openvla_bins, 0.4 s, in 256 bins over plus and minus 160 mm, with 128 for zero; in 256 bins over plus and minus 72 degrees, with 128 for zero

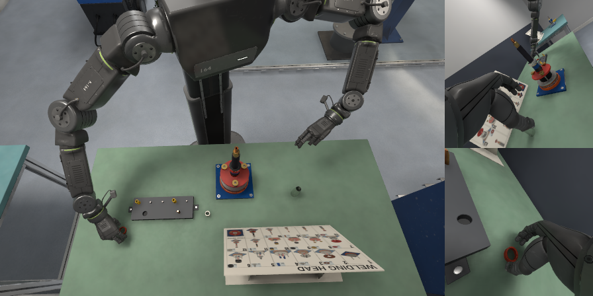R -399 324 870, 3 46 89, 53 75 -40, 44, tips 13 11 105, 20 68 106, 5 68 105, -8 34 55, -18 33 50. L 307 -24 833, -28 63 72, 75 -32 57, 59, tips 13 -4 104, 20 -75 105, 5 -75 105, -8 -34 56, -18 -33 50. Base. Camera 936, -2 -46 -89

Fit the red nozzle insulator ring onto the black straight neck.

128 130 132 128 128 128 141 128 128 128 128 128 128 128 128 128 128 128 128 128 128 128 128 128 128 128 128 128 185 128 128 128 128 128 128 128 128 128 128 128 128 128 128 128 128 128 128
